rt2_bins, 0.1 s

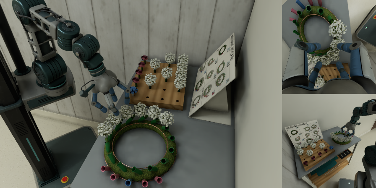R 224 -482 173, 21 -22 -95, 36 92 -14, 75, tips 0 -47 157, 47 0 158, 0 47 158, -47 0 158. Base. Camera -19 -1117 796, 38 66 -65, 86 -51 -2

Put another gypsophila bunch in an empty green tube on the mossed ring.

0 147 131 131 136 119 126 135 128 128 128 128 128 128 128 128 128 128 128 128 128 128 128
